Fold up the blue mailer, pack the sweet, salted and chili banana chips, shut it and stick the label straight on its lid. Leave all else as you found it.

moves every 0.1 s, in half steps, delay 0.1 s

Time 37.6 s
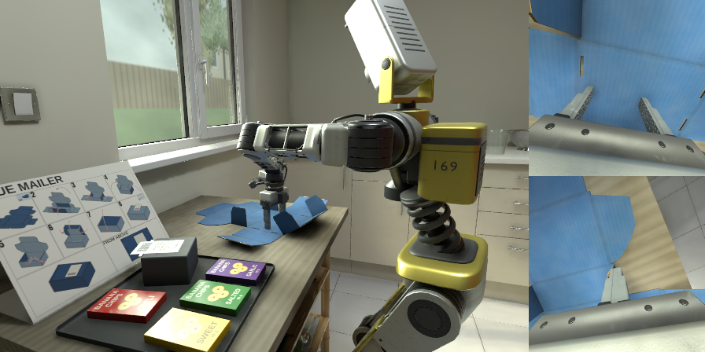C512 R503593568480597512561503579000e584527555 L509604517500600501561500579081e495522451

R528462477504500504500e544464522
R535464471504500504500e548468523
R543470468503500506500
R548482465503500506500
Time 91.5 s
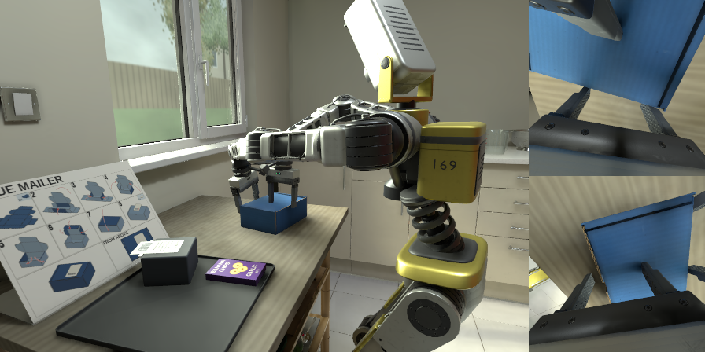C512 R515581517498600501421498562084e577500547 L483586533512598517442521421090e498523455

R494464536477560484467e509500507 L469452445487452491500
R494478544476570482500 L468476433483434488500
R494478544476572482467 L473490429479424486496
R494478542476570482500 L475496429479420486500e468480453
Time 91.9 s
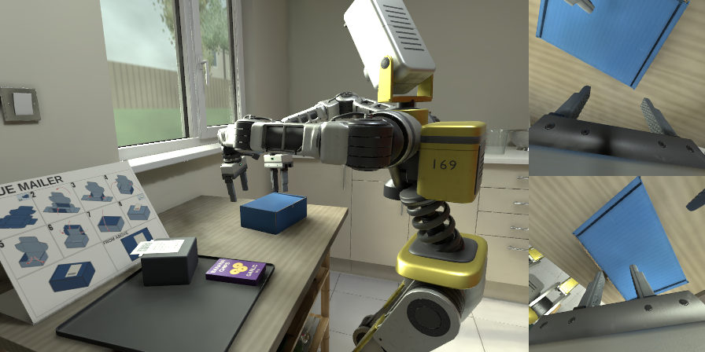C512 R514572525506599484457517588030e579501549 L476577521513598512478515404090e490517444

R494480542475570484485 L473496431479420486494
R494480542475572484500 L473496429477420486500
R494478542474572481500 L473498429477418486497
R494478542474570481500 L473498431479418486500
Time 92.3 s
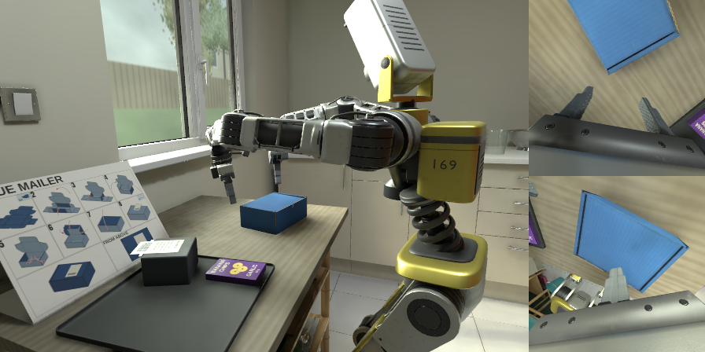C512 R513568533505594465503535594000e581504551 L471576507517598507530501405082e485515436

R494480540477564484500 L473498431479420486500
R495488526487540491500 L473496431479420486500
R499496508494514495500 L473496429477420486500
L473496429477420486500
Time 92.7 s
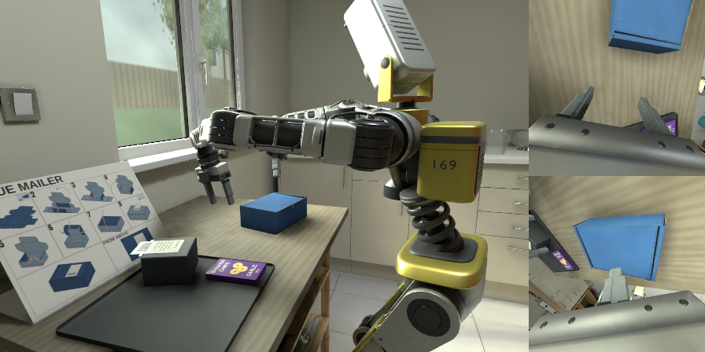C512 R512564541496586450546546576000e583507553 L464575491525597504582481446079e480513422

L473498431479420486497
R500502500502500500500 L473498431479420486500
L476496435479426488500
L486496460487454493500
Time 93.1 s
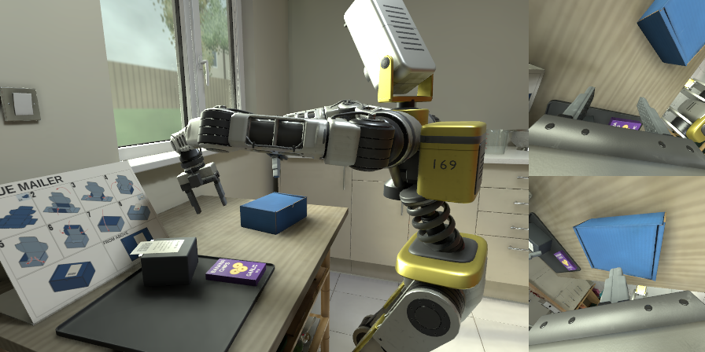C512 R512565541497586450547546576000e583507553 L459575477532595506595469497076e478513413

L495500485
R500500502 L500502500500498500500
L500500500500500500500
L500500500
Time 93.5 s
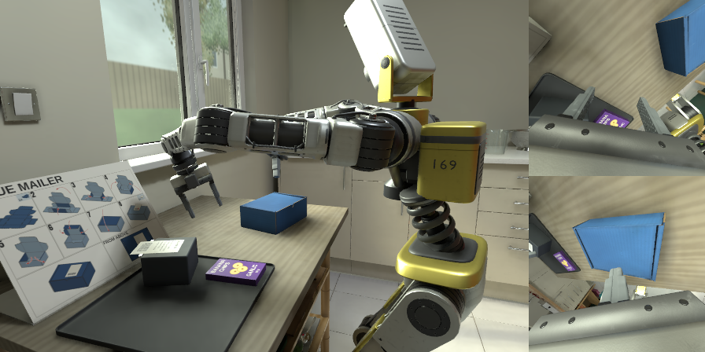C512 R512565541497587450547546576000e583507553 L457575472533594507592466519076e477512408

B500500499
B501500489
B503500472
R502500502 B504500455
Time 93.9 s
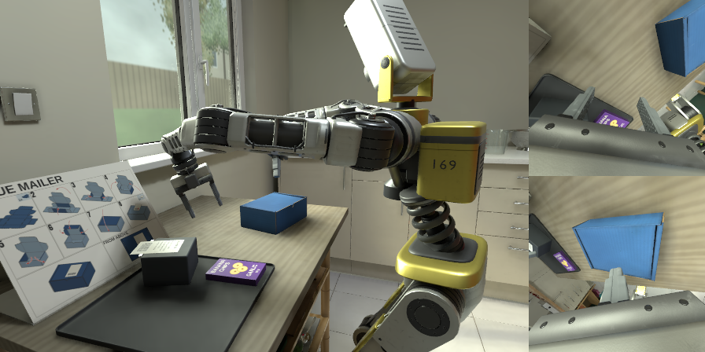C512 R513564542496587450548545575000e587507553 L458575475534594506592466517076e476512413

L502500504 B505500448
B505500453
B503500467
hold
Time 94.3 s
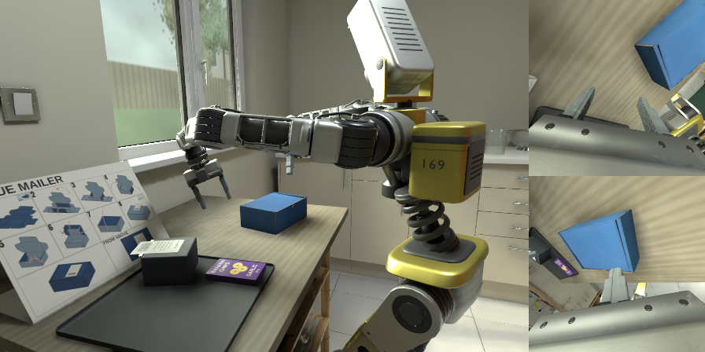C512 R528564555489586451558546567000e601507555 L463574496534594501594466504076e472512431

L498500496
R498500498
hold
hold
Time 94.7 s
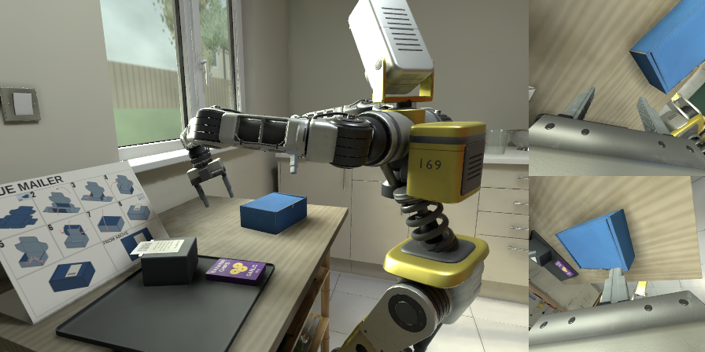C512 R529564555488587451559546567000e601507555 L463575497534594501594466503076e472512431

hold
hold
L474500459
L448502418
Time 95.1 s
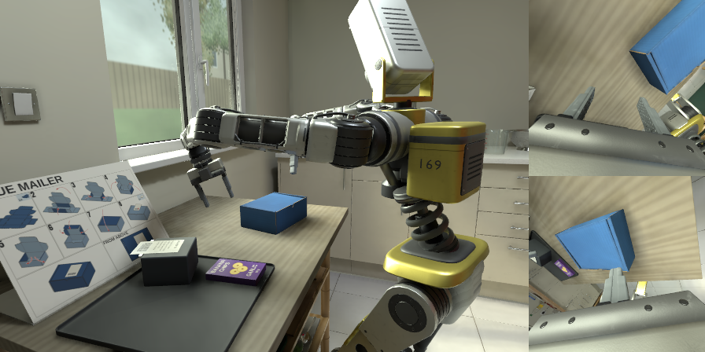C512 R529565555488586451559546567000e601507555 L462575494534594501594466502076e472512428

L436502397
L438502399
L439502402
L439502402
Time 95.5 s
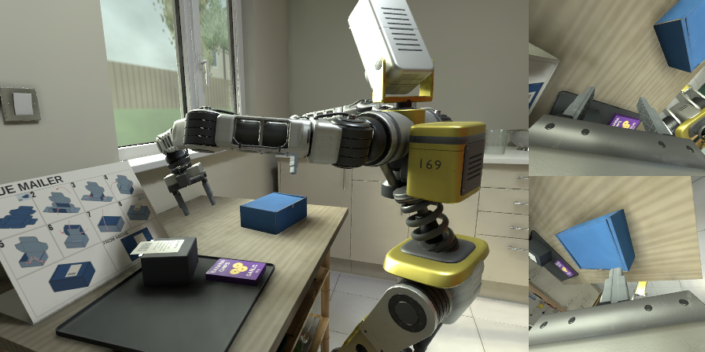C512 R529565555488586451559546567000e601507555 L448575473534594501594466502076e470513413

L438502399
L437502401
L437504401
L439502402
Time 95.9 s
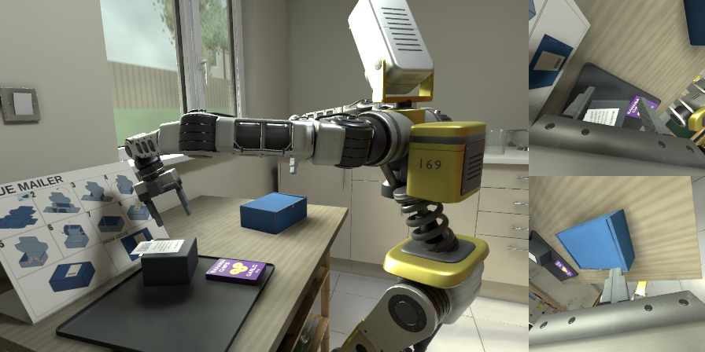C512 R529564555488586451559546567000e601507555 L434575451534594501594466502076e470515404

L439502402
L445502410
L465502444
L486500481
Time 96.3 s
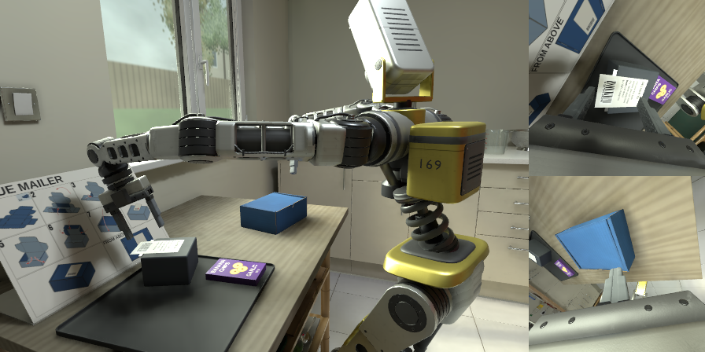C512 R529564555488587451559546567000e601507555 L424576434534594502594466503076e470517403

hold
hold
hold
L508520501
